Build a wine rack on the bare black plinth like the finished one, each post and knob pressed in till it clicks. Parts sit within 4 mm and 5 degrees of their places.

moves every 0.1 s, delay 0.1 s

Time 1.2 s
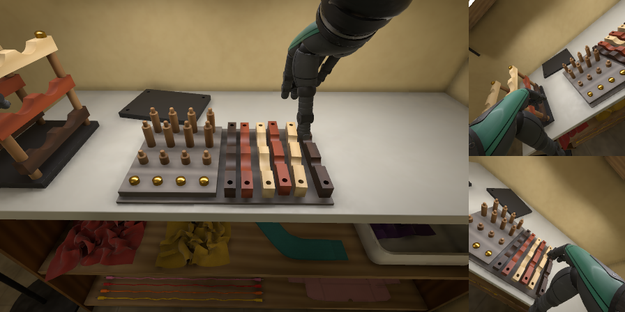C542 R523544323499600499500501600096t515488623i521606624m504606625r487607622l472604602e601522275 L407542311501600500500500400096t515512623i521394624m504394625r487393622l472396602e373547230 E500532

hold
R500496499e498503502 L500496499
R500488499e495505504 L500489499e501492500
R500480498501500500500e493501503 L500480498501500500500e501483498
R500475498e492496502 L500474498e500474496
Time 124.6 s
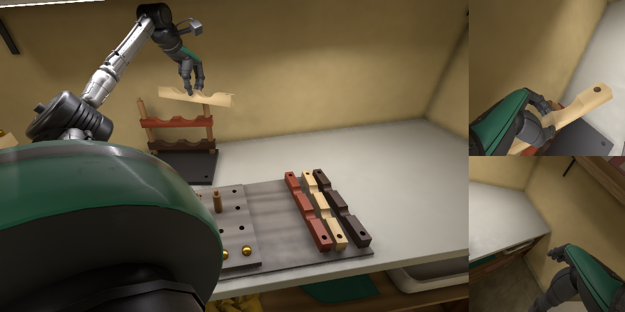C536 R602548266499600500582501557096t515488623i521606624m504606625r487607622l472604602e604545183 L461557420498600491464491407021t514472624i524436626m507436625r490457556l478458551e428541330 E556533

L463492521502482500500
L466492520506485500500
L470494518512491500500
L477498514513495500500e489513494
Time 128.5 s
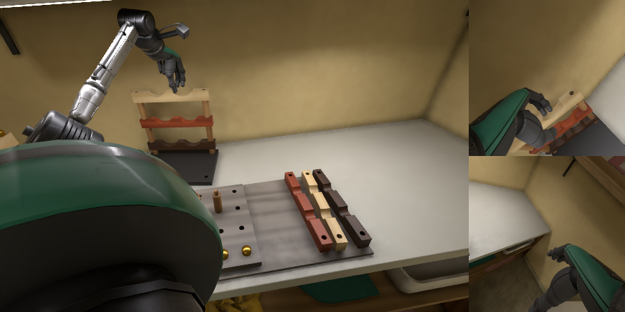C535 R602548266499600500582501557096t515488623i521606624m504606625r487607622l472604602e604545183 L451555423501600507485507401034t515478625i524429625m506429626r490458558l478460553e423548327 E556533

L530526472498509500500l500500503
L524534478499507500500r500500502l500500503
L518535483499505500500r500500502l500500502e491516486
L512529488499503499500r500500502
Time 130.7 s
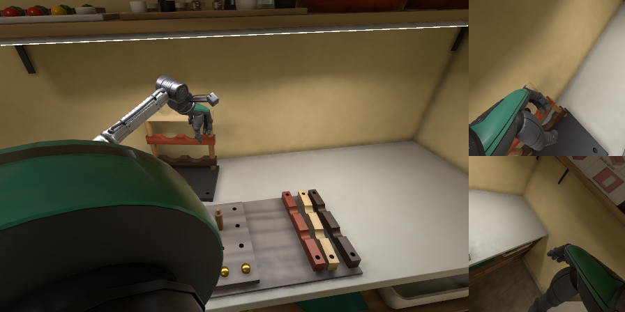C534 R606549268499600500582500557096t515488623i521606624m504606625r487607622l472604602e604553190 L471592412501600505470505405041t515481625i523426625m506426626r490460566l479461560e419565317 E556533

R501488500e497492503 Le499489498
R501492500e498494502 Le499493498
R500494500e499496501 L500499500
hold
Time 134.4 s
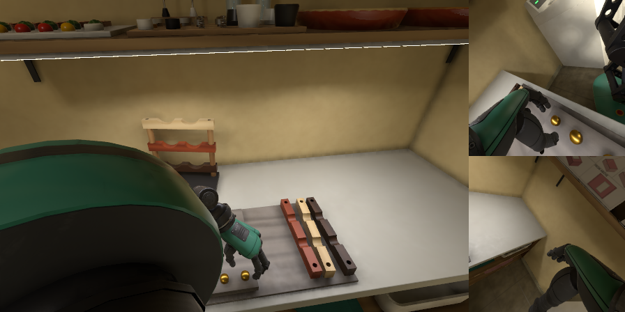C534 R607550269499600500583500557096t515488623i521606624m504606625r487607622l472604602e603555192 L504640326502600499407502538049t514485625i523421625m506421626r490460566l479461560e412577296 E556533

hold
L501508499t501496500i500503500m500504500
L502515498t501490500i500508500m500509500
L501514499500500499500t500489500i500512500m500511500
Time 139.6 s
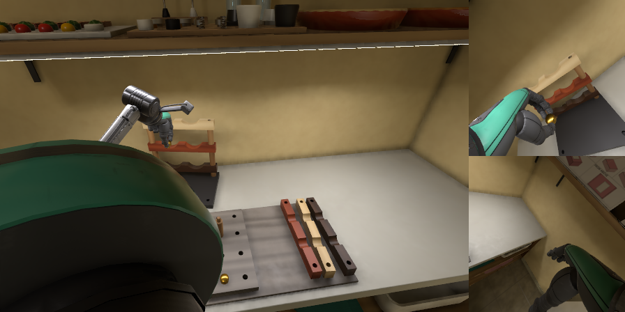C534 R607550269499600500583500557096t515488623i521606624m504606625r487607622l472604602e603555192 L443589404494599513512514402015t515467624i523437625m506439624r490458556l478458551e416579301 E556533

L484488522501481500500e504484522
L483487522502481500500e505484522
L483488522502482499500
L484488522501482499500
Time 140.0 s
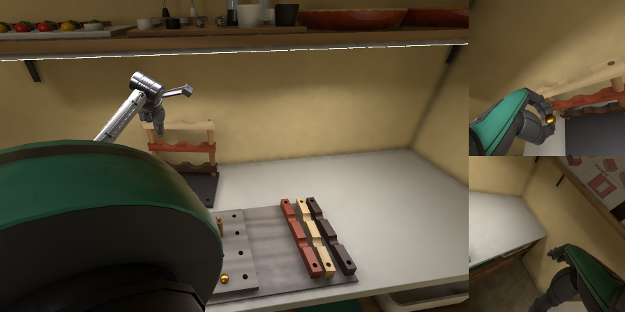C534 R607550269499600500583500556096t515488623i521606624m504606625r487607622l472604602e603555192 L435584414492599512540515409015t515467624i523437625m506439624r490458556l478458551e419573311 E556533

L484487523501482500500
L484488523501482500500
L483488524502482500500
L482489526502483500500
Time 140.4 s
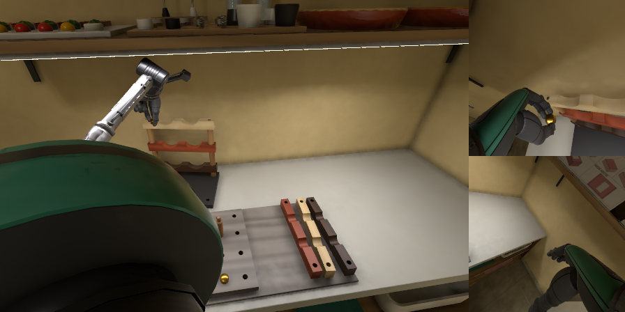C534 R607550269499600500583500557096t515488623i521606624m504606625r487607622l472604602e603555192 L428579424489599511563515424015t515467624i523437625m506439624r490458556l478458551e423564321 E556533

L480492530501486499500
L479497532500489499500
L483502524501493500500
L490505514501496501500
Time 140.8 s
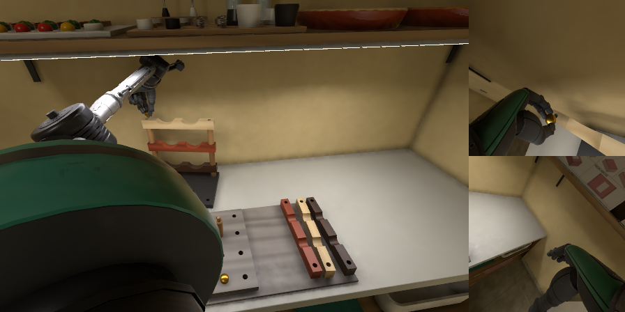C534 R607550269499600500583500557096t515488623i521606624m504606625r487607622l472604602e603555192 L417576437487599509578516439015t515467624i523437625m506439624r490458556l478458551e432543333 E556533

L496506506
hold
hold
hold
hold
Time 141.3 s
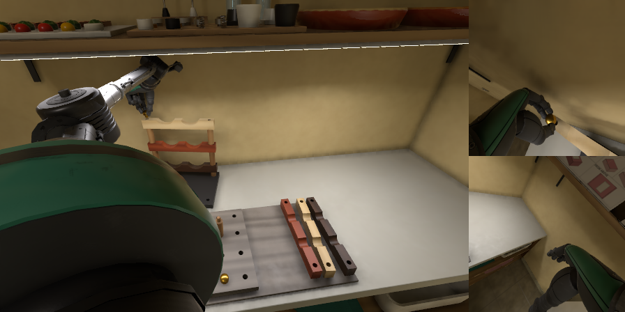C534 R607550269499600500583500556096t515488623i521606624m504606625r487607622l472604602e603555192 L416578439487599510579516441015t515467624i523437625m506439624r490458556l478458551e434540334 E556533

Li498510497m500505499r500499500
hold
L501500500
hold
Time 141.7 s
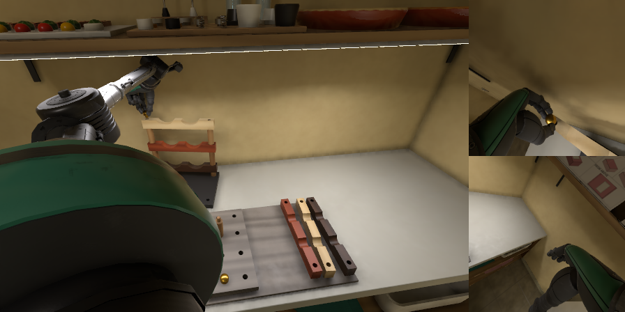C534 R607550269499600500583500556096t515488623i521606624m504606625r487607622l472604602e603555192 L416578439487599510579516440015t515468624i523437625m506439625r490457556l478458551e434540334 E556533

hold
L498500500497504496500
L496501500494508494500
L497501501495506496500
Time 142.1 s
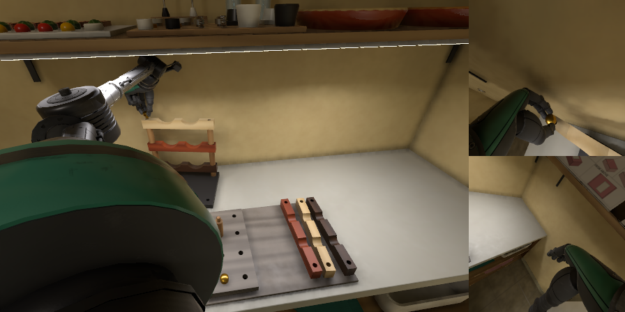C534 R607550269499600500583500557096t515488623i521606624m504606625r487607622l472604602e603555192 L416578439491599507577511437015t515468624i523437625m506439625r490457556l478458551e434540334 E556533

L499502500498502498500
L500502500499501499500
L500505500499502499500
L499506501
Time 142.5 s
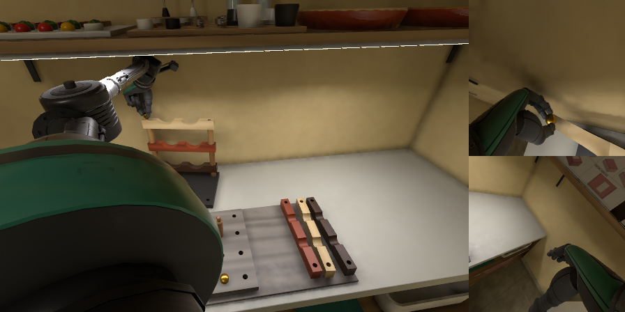C534 R607550269499600500583500557096t515488623i521606624m504606625r487607622l472604602e603555192 L415580439494600503574507433015t515468624i523437625m506439625r490457556l478458551e435537335 E556533

L499508500
hold
hold
hold
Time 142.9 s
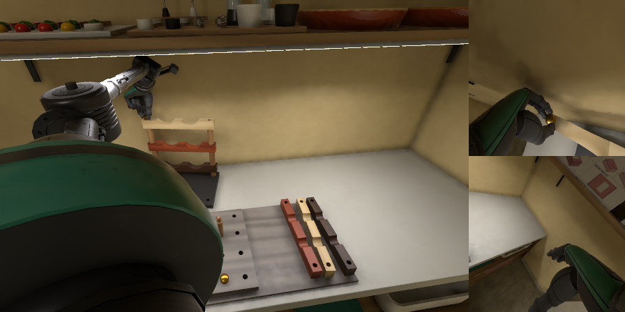C534 R607550269499600500583500557096t515488623i521606624m504606625r487607622l472604602e603555192 L415582439494600504573506432015t515468624i523437625m506439625r490457556l478458551e435538335 E556533

L500501500
Lt501489497i499507498m500504499
Lt500496499i500502499m500501499
Lt500501500i500499500m500499500
Lt500501500i500499500m500499500
Lt500502500i500498500m500498500
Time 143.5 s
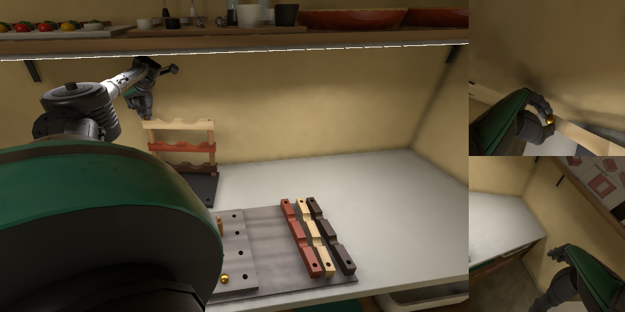C534 R607550269499600500583500557096t515488623i521606624m504606625r487607622l472604602e603555192 L415582439494600504574506433017t515468624i523436625m506438625r490457556l478458551e435538335 E556533

Lt500502500i500498500m500498500
Lt500504500i499496500m500496500
Lt500505500i499498500
hold
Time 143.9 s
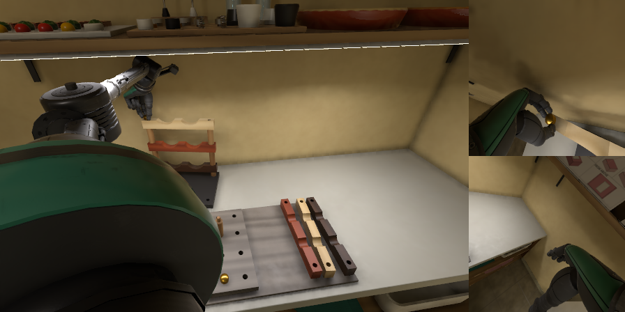C534 R607550269499600500583500557096t515488623i521606624m504606625r487607622l472604602e603555192 L415582439494600503574506433021t515470624i523433626m506435625r490457556l478458551e435538335 E556533

Lt501504500
hold
L500497500502501502500
L500492499504501503500
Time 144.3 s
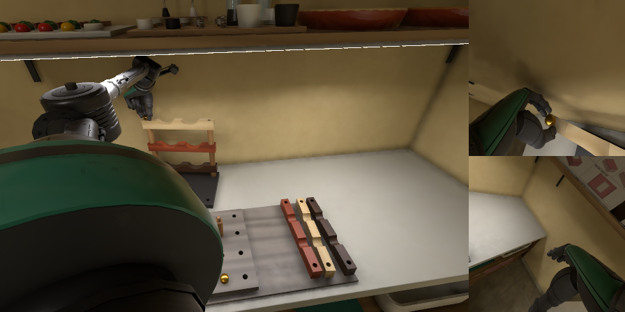C534 R607550269499600500583500557096t515488623i521606624m504606625r487607622l472604602e603555192 L415582439493600504573508432028t515475624i522432626m506433625r490457556l478458551e434539334 E556533

L501489499505500504500t500499501i501500500m500499500r500500503l500501503
L501487498506500504500r500501504
L501491498504500503500r500503505l501502506
Lr500502505l501501503
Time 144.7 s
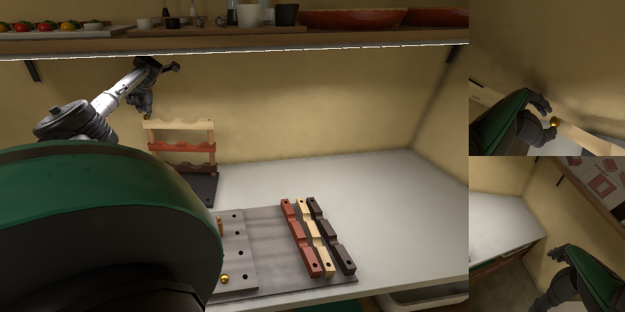C534 R607550269499600500583500556096t515488623i521606624m504606625r487607622l472604602e603555192 L416578439489599511572516432028t516474624i523432626m506432625r490458559l478459553e431546332 E556533

Lt499500500r500500504l500500503
Lr500499503l500500502
Lr500500502
L500499500t500495500i501506500m500505500r500501502l501501502
hold
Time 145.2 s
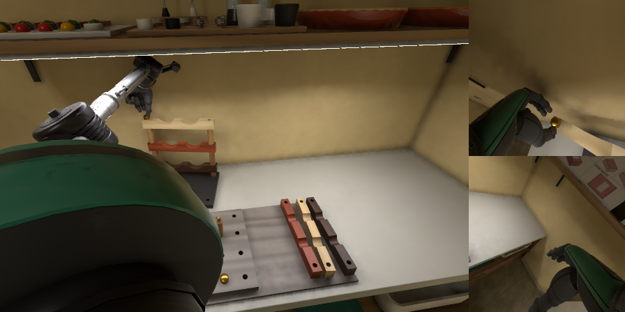C534 R607550269499600500583500557096t515488623i521606624m504606625r487607622l472604602e603555192 L415578439488599511572516433027t515474624i523432626m506432625r490459564l478460558e431547332 E556533

Lt500495500i500506500m500505500
Lt500496500i500506500m500505500
Lt500496500i500506500m500505500
Lt500496500m500505500
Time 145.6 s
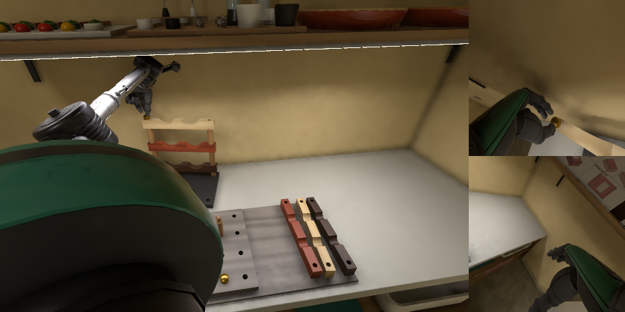C534 R607550269499600500583500557096t515488623i521606624m504606625r487607622l472604602e603555192 L415577439488599511572516433013t515468624i524440626m506439625r490460566l479461559e431546332 E556533

Lt500499500m500501500
Lt501489497i499506498m500505498r500500499l500500499
Lt500498500i500500499m500502500r500500501l500500501
Lt500493498i499503499m500504499r500500499l501500500
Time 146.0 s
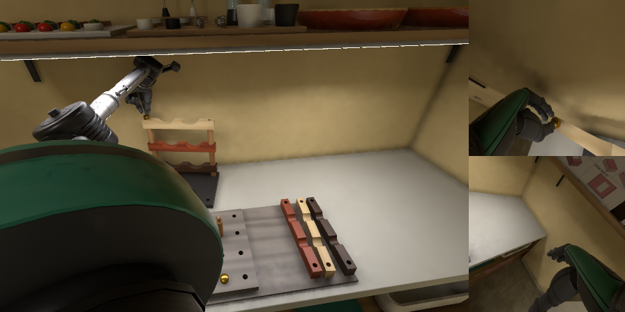C534 R607550269499600500583500557096t515488623i521606624m504606625r487607622l472604602e603555192 L415577439488599511572516433005t515464624i524445625m506442625r490460566l479461559e431546332 E556533

L500502500498500498500t501486495i498506498m500507497r500499498l500499498
L501507501494501494500t500502501i500498501m500499501r500500501l500500501
L499510501494501494500r500500501l500500501
L497512501497500497500
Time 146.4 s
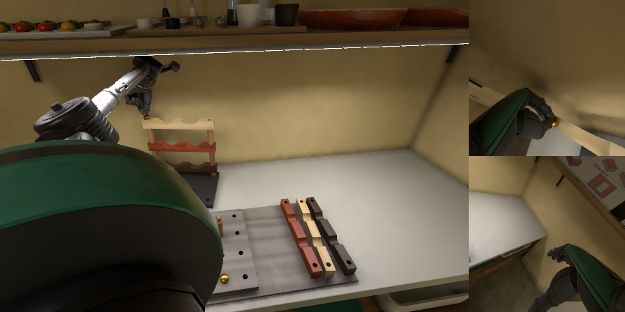C534 R607550269499600500583500557096t515488623i521606624m504606625r487607622l472604602e603555192 L416579439492599507572511432000t515457622i523447625m506447624r490460565l479461558e432543333 E556533

L496516500m500496502
L495519501m501494503
L495520502t500501500m501492505
L495521502m501491506
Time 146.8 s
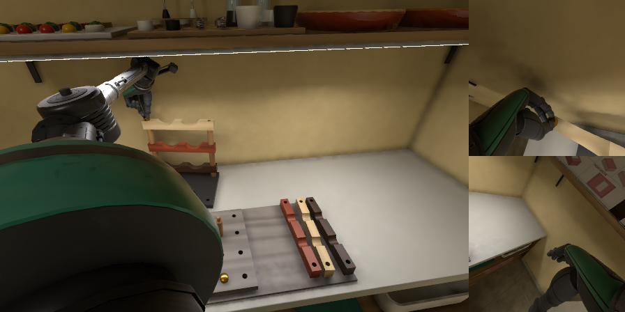C533 R607550269499600501583500556096t515488623i521606624m504606625r487607622l472604602e603555193 L415580440494600506572508431001t515462624i523444625m506449621r490460566l479461560e434539336 E556533

L495522502m501490507
L495522502498499499500m501489508
Lt499501501m501488509
Lm501486509
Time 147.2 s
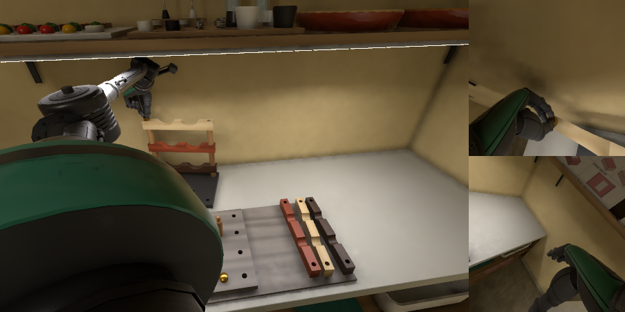C533 R607550270499600501583500556096t515488623i521606624m504606625r487607622l472604602e603555194 L414580441495600506572508431001t515462624i523444625m506449621r490460566l479461560e434539336 E556533

Lm501485510
L497518501t499508500i500494500m501476509
L498510501t499516500i500488500m500468508
L499505501500500501500t500523499i500484500m500458506
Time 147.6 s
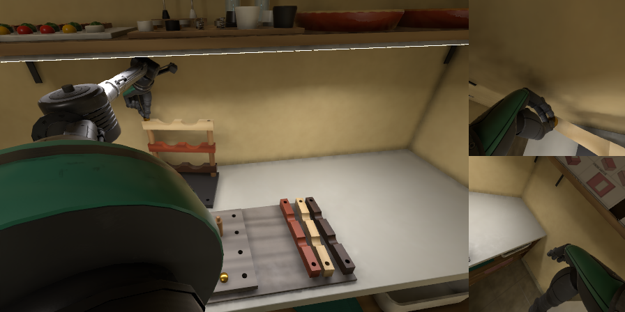C533 R607550269499600501583500556096t515488623i521606624m504606625r487607622l472604602e603555194 L414580440495600506572508432004t515464625i524443625m506448622r490460566l479461560e434539336 E556533

L499501500504500505500t500518499i500482500m499455501
L501497496506501506500t501510500i500488500m499466498
L505490490504503504500t500503500i500492500m500498498
L510490480501507501500i500498500m501518500
